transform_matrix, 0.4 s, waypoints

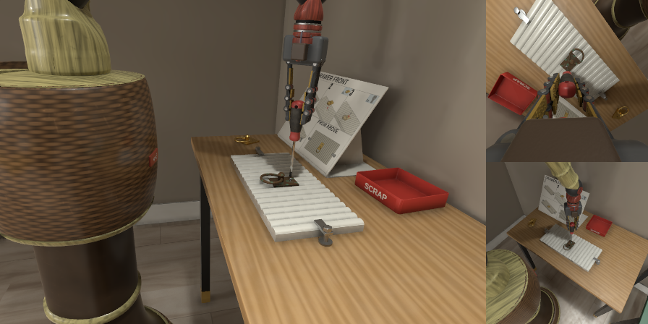R 547 72 188, -1 0 -100, -89 46 1, 31. Base. Camera 430 -694 358, -2 93 -37, 100 3 4
matrix: -0.462 -0.887 -0.008 0.547 -0.887 0.462 0.001 0.072 0.003 0.007 -1.000 0.188; gripper: 0.031
base: 0.000 0.000 0.000

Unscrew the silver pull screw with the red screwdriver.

matrix: -0.931 -0.364 -0.003 0.548 -0.364 0.931 -0.003 0.072 0.004 -0.002 -1.000 0.184; gripper: 0.000
